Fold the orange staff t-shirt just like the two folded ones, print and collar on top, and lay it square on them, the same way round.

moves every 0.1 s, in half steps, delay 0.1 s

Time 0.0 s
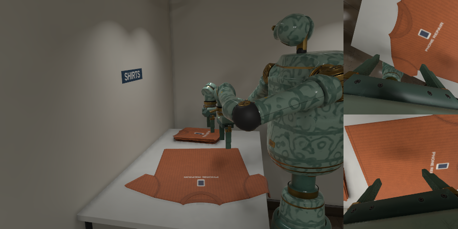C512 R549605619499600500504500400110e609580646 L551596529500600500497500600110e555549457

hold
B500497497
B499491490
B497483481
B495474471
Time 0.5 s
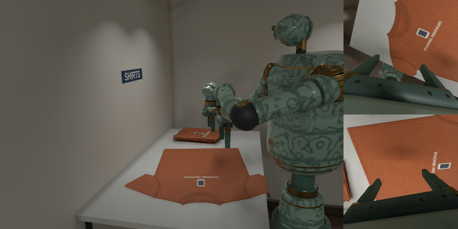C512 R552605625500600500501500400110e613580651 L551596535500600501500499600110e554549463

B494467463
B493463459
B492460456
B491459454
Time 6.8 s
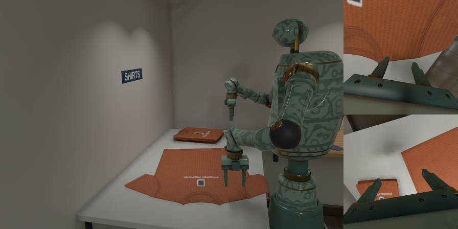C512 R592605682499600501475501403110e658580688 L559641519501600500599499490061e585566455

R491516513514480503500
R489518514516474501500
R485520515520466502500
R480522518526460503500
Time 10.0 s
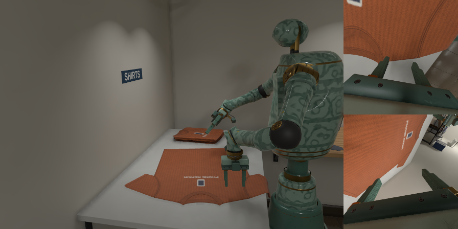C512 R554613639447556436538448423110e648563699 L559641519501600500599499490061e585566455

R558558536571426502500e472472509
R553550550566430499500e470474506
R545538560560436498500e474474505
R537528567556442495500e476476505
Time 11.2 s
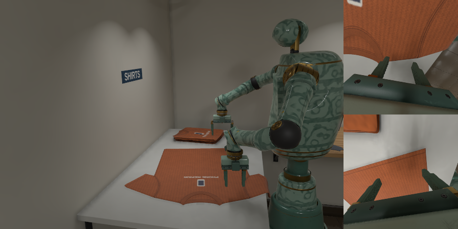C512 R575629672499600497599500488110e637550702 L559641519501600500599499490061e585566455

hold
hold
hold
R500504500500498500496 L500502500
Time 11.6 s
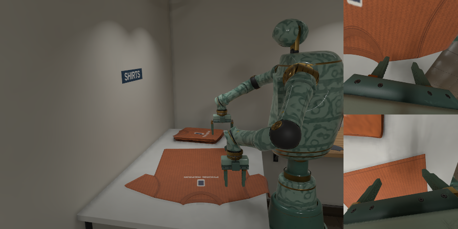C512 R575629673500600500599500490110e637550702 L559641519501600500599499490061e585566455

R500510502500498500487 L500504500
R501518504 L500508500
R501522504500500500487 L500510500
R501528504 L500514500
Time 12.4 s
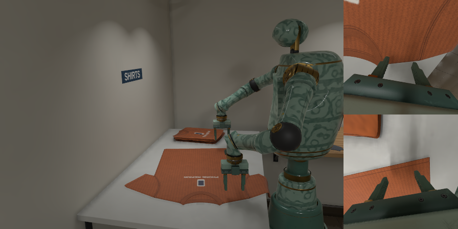C512 R575641675500600500600500490060e636555700 L559647519500600500599500490061e586568456

R501534506500500500500 L500516500
R502536502 L498516500
R500534500 L498516500
R502530500 L500516500
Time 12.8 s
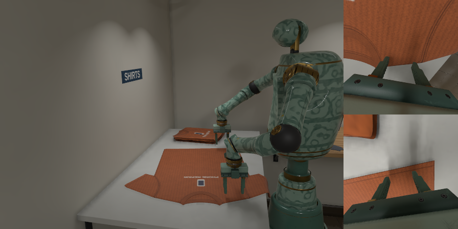C512 R575648676500600500600500490060e635559698 L558651519500600500599500490061e586570457

R500526500 L500512500
R500520500 L500508500
R500512500 L500506500
R502504500
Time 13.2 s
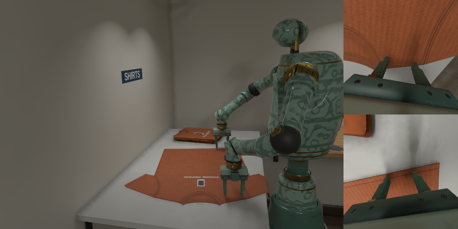C512 R575653676500600500600500490060e634561697 L558653519500600500599500490061e587571458

hold
R500500500
hold
hold
R500500500 L500502500
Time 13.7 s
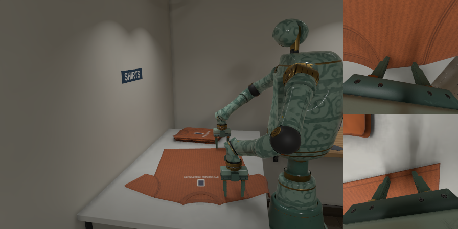C512 R575653676500600500600500490060e634561697 L558653519500600500599500490061e587571458

R502504500 L500504500
R502506500 L502504500
R500506498 L502504500
R500504498 L500506498
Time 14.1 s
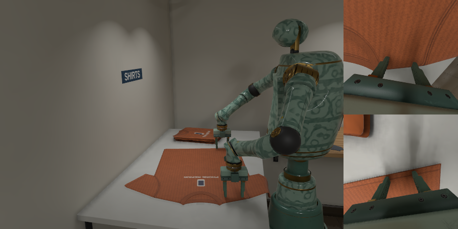C512 R575655676500600500600500490060e634562696 L558654519500600500599500490061e587572458

R500504500 L500506498
R502506500 L500506500
R502506500 L500504500
R502506500 L500504500
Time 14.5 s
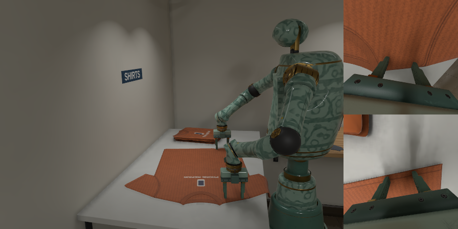C512 R575655676500600500600500490060e633562696 L558655519500600500599500490061e587572459

L500504500500500500497
L502502502500500500508
hold
L500502500
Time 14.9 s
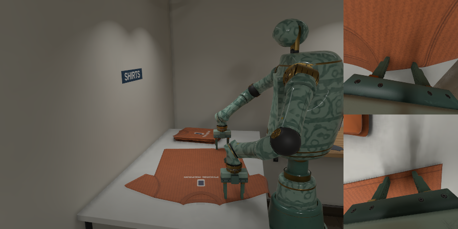C512 R575655676500600500600500490060e633563696 L558656519500600500599500490059e587572459

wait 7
L500504500
R502506500
hold
hold
R502506500500500500492 L500504500500500500493
hold
hold
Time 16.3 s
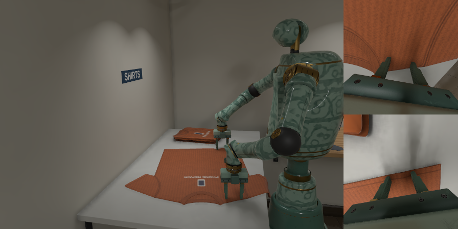C512 R575655676500600500600500490052e633563696 L558656519499600501599501490052e587572459

L500506500
R500506500500500500494 L500506500498500500494
hold
R502506500500500500493 L502504498500500500493
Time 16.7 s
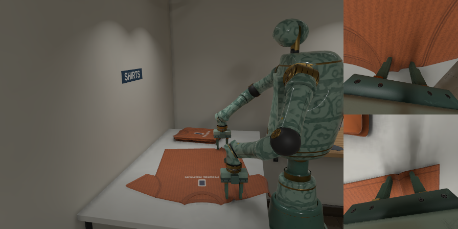C512 R575655676500600500600500490047e633563696 L558656519499600500599501490047e587573459

hold
R502504500500500500494 L500506498500500500494
hold
R500506500500500500493 L500504500498498500493
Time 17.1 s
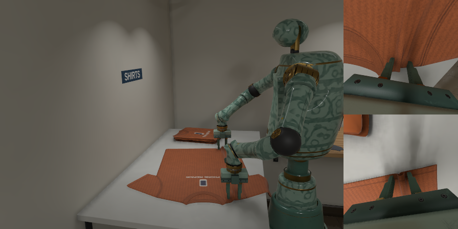C512 R575655676499600500600501491035e634563696 L558656519499600501599501490035e587573459

hold
R502506500500500500494 L500506500500500500494
hold
R502506500498500498493 L500504498500500500493
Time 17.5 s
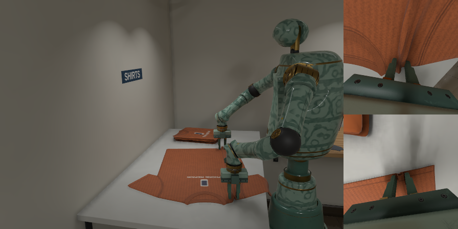C512 R575655676499600500600501491023e634563696 L558656519499600500600501490023e587573459

hold
R500506500500500500493 L500506498500500500494
hold
R502504500500500500496 L500504498498500498496
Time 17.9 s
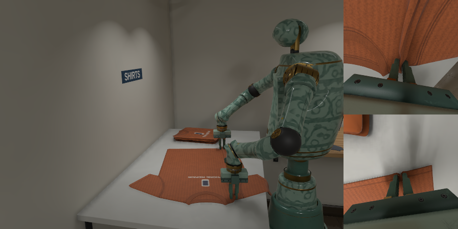C512 R575655676500600500600500491011e633563696 L558656519499600501600501490011e587573459

R502506500
hold
L500506498
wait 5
L500504498
R502504500
L500506498
R502506500
hold
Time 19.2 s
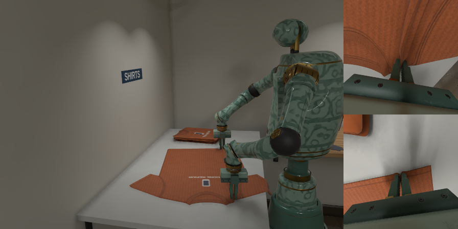C512 R575655676500600500600500491007e633563696 L558656519500600500600500490006e587573459

hold
hold
hold
hold
hold
L500504498
hold
L500506498
hold
hold
hold
hold
hold
hold
hold
hold
hold
hold
L500504498
hold
L500506498
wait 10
L500504498
hold
L500506498
hold
hold
hold
hold
hold
hold
hold
hold
R502502500 L500500498
R502496500 L500494498
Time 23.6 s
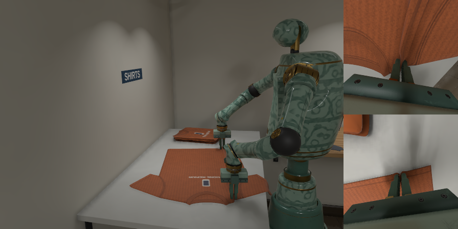C512 R575655676500600500600500491007e634563696 L558656519500600500600500490006e587572459

R502488500 L500486500
R504478501500502500500 L500478500
R502470498500502500495 L498470500500502500495
R500466498 L498466500
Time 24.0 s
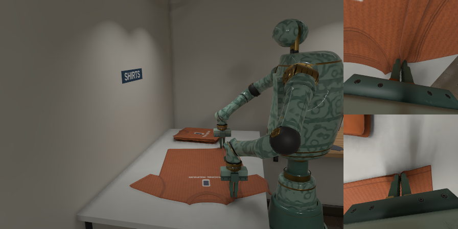C512 R575652676500600500599500490005e635560697 L558652519500600500599500490005e586570458

R502464500 L498466500
R502464500 L498466500
R502466500500502500500 L498464500
R502466500 L498464500
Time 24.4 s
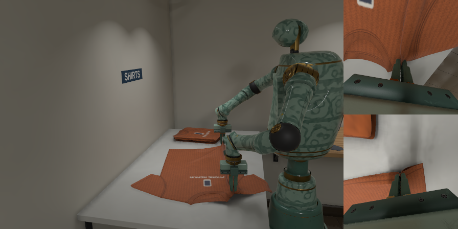C512 R575644676500600500599500490004e637557700 L558645519500600500599500489004e585567456

R502466498500502498500 L500466500500502500500
R502464498 L498466498
R502464498 L498466500
R502464500 L500464500
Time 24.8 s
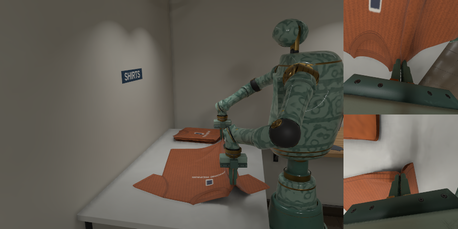C512 R576636676500600500599500489004e638553701 L557637519500600500599501489004e584563454

R504466501498502500500 L498464500498502500500
R504466501 L498466500
R500468498 L498470500
R500474500 L500476500
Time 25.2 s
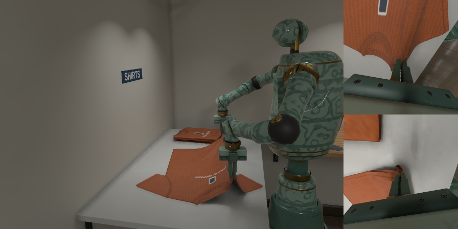C512 R576629676500600500599500488004e640550703 L557629519500600500599500488004e583560453

R502482498 L500482500
R502488500 L500486500
hold
R500498500
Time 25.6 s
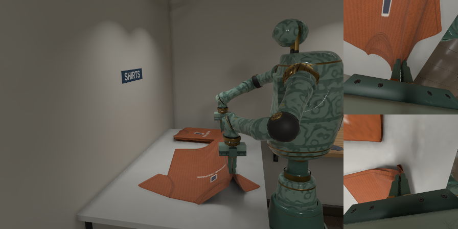C512 R577625676500600500599500488004e640548703 L557626519500600500599500488004e582559453

hold
hold
R502498500500502500500
hold
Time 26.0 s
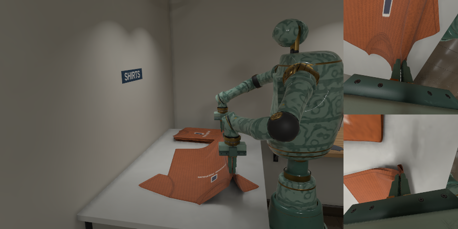C512 R576625676500600500599500488004e640548703 L557626519500600500599500488004e582559453

hold
R500500498
hold
hold
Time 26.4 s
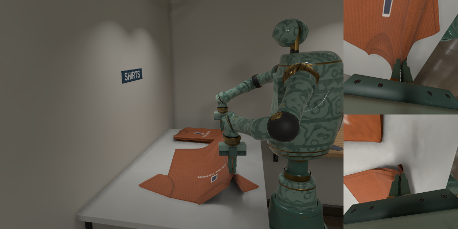C512 R577625675500600500599499487004e640548703 L557626519500600500599500488004e582559453

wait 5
R502492500 L500492498
R504486499 L498486498500502500500
R506478499 L498478498
R508472500500502500500 L498472498500502500500
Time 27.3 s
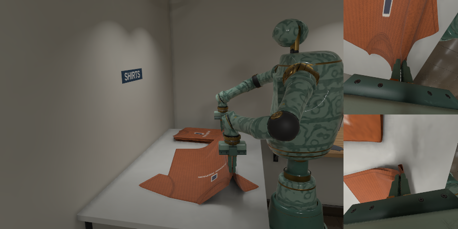C512 R577623675500600500599500487004e641547704 L556624519500600500599500487004e582557452

R511464498 L498466498500502500500
R511458496500504500500 L498460498
R513456497 L496458497500502500500
R511454496500502498500 L497458495500504498500
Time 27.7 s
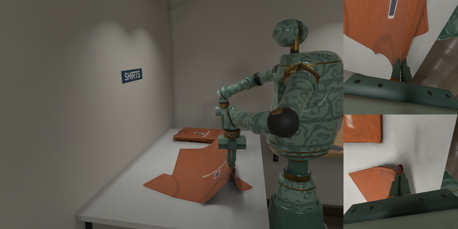C512 R579615675500600500599500485004e644543705 L556616519500600500599500486004e581553451

R511456498500504498500 L497458495
R513456498500504500500 L496456497500504500500
R513456497 L496456497
R513456497500502500500 L497458495498502500500
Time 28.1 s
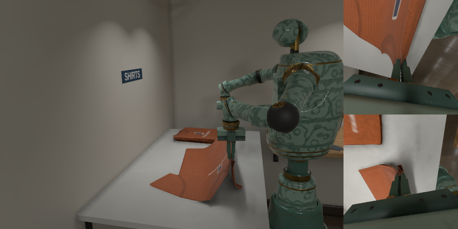C512 R582606674500600500598500483004e647539706 L555606518500600500599500483004e581549450

R511456496500504500500 L497458495
R511456496500504498500 L496458497500504500500
R513456497500504498500 L498458498
R513456497 L499458496500502500500
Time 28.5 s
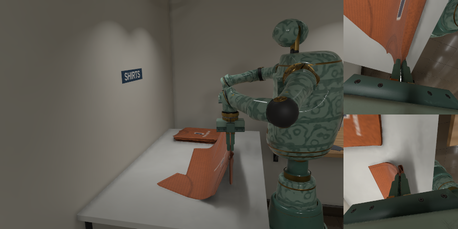C512 R584596673500600500598500481004e649536707 L554597518500600500598500481004e580545450

R515456495500502500500 L499458496500504500500
R518458493500504500500 L499458496
R518458493 L501458496
R517458495500504500500 L501458496498504500500
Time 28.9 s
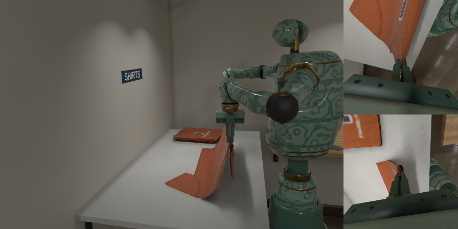C512 R588587672500600500598500478004e652533707 L554588517500600500598500479004e579541449

R518458493 L501458496
R518458493498504498500 L499458496500504500500
R516458493 L499458496
R516458493500502500500 L499456496500502498500
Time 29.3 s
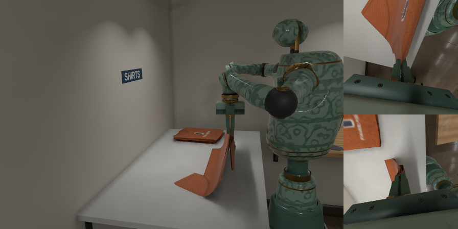C512 R592577671500600500597500476004e654530707 L554579516500600500597500476004e578537449

R518458493500504500500 L501458496498504498500
R518458493 L501458496498504500500
R518458493500504498500 L499458496
R518458493 L499458496500504500500
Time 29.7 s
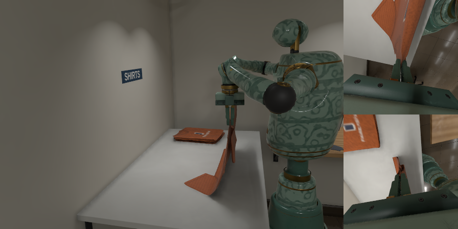C512 R595568669500600500597500474004e655527707 L554569515500600500597500474004e577534450

R515464495500502500500 L501464496
R511470496500502500500 L501470496
R509478498 L500478498500502500500
R507484497 L500484498
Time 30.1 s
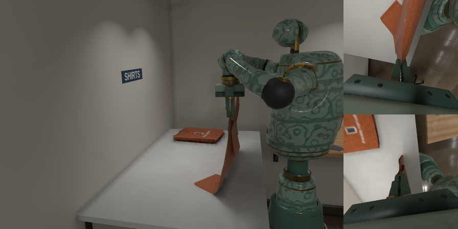C512 R598561668500600500596500472004e656525707 L554562515500600500596500473004e576531450

R504490499500502500500
L500496498e503494496
Le502492498
hold
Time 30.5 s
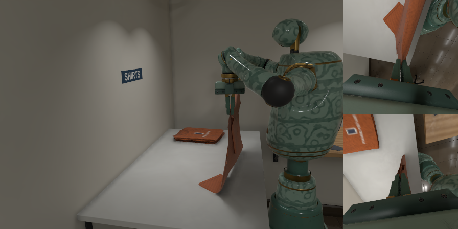C512 R599559668500600500596500471004e656524707 L554560514500600500596500472004e576529450

L500500500
R500500500
hold
hold
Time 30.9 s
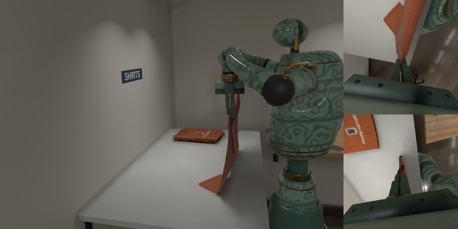C512 R599559668500600500596500471004e656524707 L554560515501600500596500472004e577529450

hold
hold
hold
hold
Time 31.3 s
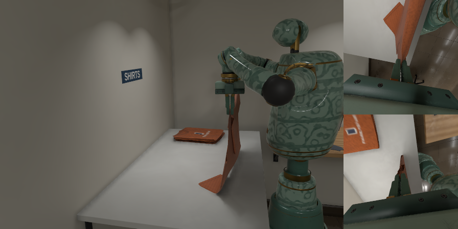C512 R599559668500600500596500471004e656524707 L554560515500600500596500472004e576529450

hold
hold
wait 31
R502492500 L502492498
R502480500e502482498 L502480498e504474499
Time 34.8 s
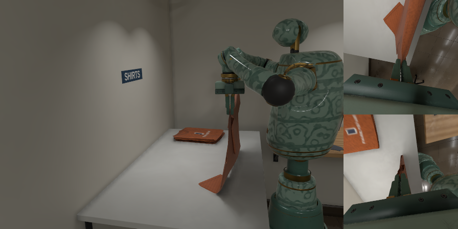C512 R599559668500600500596500471004e656524707 L554560515501600500596500472004e577529450

R502466500e502466498 L500466500e506456499
R502456500e500456498 L500456500e506446499
R502448500e500454498 L502448498e504446499
R500442500e498454498 L500442498e504446501
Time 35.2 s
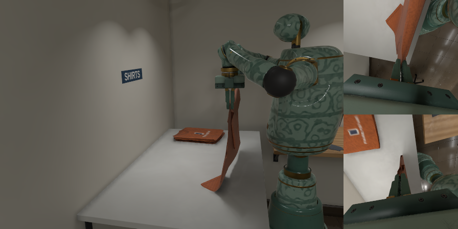C512 R599551668500600500596500471004e657515707 L554552515501600500596500472004e578518450

R500448500e498456498 L500448500e502450500
R500456500e500458498 L502456500e502454500
R502462500e500462498 L500462500e502460500
R502466500e500466498 L500466500e502464500
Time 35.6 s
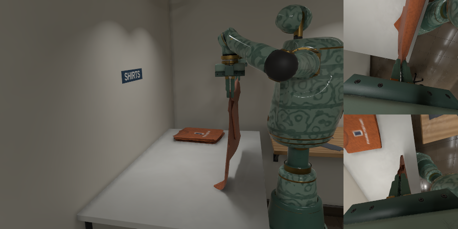C512 R599540668500600500596500471004e656506706 L554541515500600500596500472004e578508450

R500468500e500468498 L500468498e502464498
R500468500e500470500 L500468498e502466498
R500464500e500466500 L500464500e502462500
R500458500e500458498 L500458500e502456500
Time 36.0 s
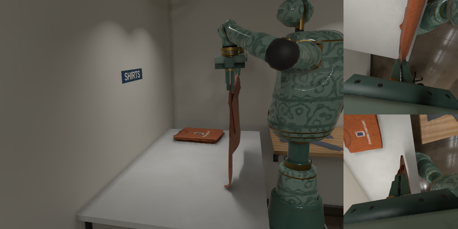C512 R599533668500600500596500471004e656499706 L554534515501600500596500472004e579500450

R502460500e500460498 L500460500e502458500
R502466500e500468500 L502466500e502464500
R500476500e502470500 L500474498e504466499
R500488500e502480500 Le507478495
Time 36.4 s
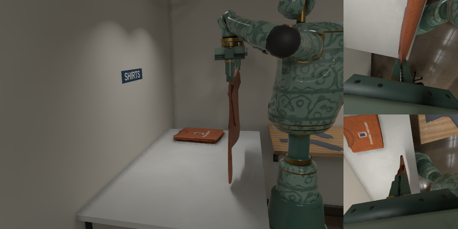C512 R599525668500600500596500471004e657491706 L554526515500600500596500472004e579492450

hold
hold
hold
hold
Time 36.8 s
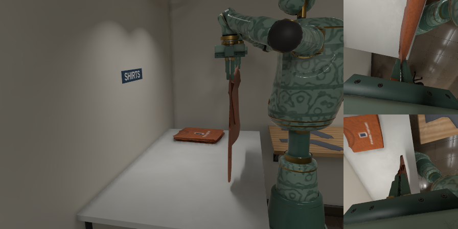C512 R599525668500600500596500471004e657490706 L554525514500600500596500472004e580491450

hold
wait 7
R504498501 L504498499
R508498500 L509498498
R513500497 L513498497
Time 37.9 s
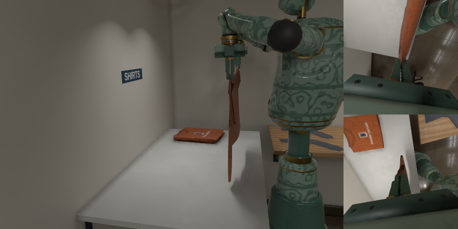C512 R599524668500600500596500471004e658490706 L554525514500600500596500472004e580491449

R517500495 L517500495
R520500494 L520500494
R524500495 L524500493
R526500495 L526500493
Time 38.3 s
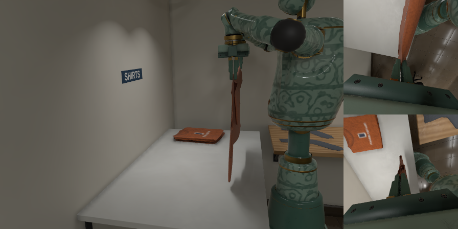C512 R603525667500600500596500471004e661490706 L558525513500600500596500472004e582490448

R526500495 L526500493
R524500493 L524498493
R524498493 L524498493
R520498494 L522500492498500500500
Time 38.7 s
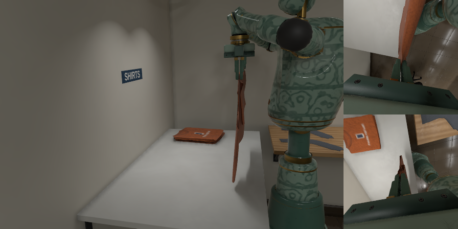C512 R608525665500600500596500471004e665490706 L563525512500600500596500472004e586490445

R517500495500498500500 L518500493
R513500497 L513500497
R509500498 L509500498
hold
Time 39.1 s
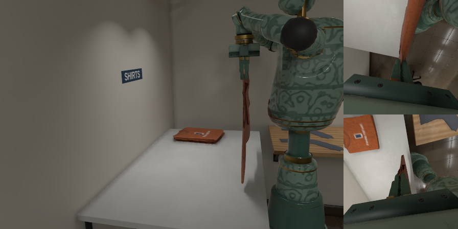C512 R611525664500600500596500472004e668490706 L567526511500600500596500472004e587490444

hold
R498502502 L498502500
R495506503 L494504501
R491508504 L489508504
